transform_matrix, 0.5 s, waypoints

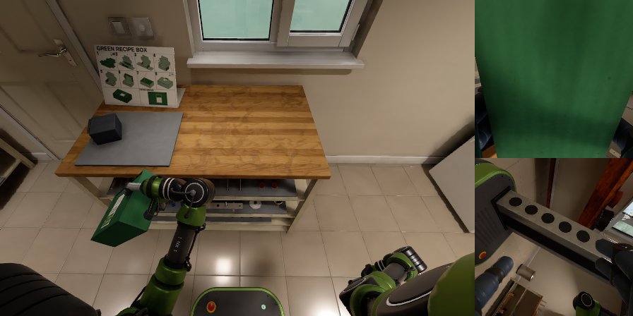R 148 -429 660, -69 68 -26, -51 -19 84, 92, tips 0 -55 145, 12 54 147, -12 54 147. L 406 305 965, 12 70 -71, 12 70 71, 75, tips 0 44 146, 12 -49 146, -12 -48 146. Base. Head 0 52. Camera 108 -1 1558, 62 0 -79, 0 -100 0
right matrix: -0.517 -0.513 -0.685 0.148 -0.709 -0.193 0.679 -0.429 -0.481 0.836 -0.264 0.660; gripper: 0.092; thumb: 0.000 -0.055 0.145; index: 0.012 0.054 0.147; middle: -0.012 0.054 0.147
left matrix: -0.986 0.124 0.116 0.406 0.169 0.696 0.697 0.305 0.006 0.707 -0.707 0.965; gripper: 0.075; thumb: 0.000 0.044 0.146; index: 0.012 -0.049 0.146; middle: -0.012 -0.048 0.146
base: 0.000 0.000 0.000
head: 0.000 0.906

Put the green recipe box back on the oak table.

right middle: -0.012 0.055 0.147
left matrix: -0.933 0.137 0.332 0.435 0.359 0.343 0.868 0.235 0.005 0.929 -0.369 0.992; gripper: 0.060; thumb: 0.000 0.014 0.140; index: 0.012 -0.022 0.143; middle: -0.012 -0.022 0.144
